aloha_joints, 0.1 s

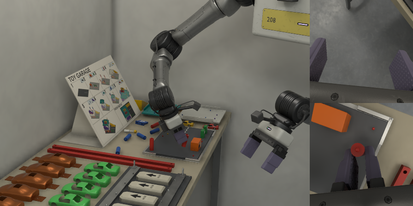R joints 31 45 -69 96 74 -78 -108, 346 -225 75, -38 21 -90, 49 87 0, 14. L joints -1 6 -6 116 13 -80 -10, 466 198 181, 54 -19 -82, -34 -94 0, 94. Torso joints 582. Base. Camera 1451 893 724, -62 -72 -31, -76 65 2
[-0.015, 0.111, -0.097, 2.024, 0.230, -1.396, -0.183, 1.00, 0.545, 0.784, -1.196, 1.671, 1.285, -1.368, -1.876, 0.15, 0.582, 0.000, 0.000, 0.000]

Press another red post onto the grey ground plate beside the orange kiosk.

[-0.015, 0.111, -0.097, 2.024, 0.230, -1.395, -0.183, 1.00, 0.542, 0.693, -1.189, 1.522, 1.444, -1.429, -1.973, 0.00, 0.582, 0.000, 0.000, 0.000]
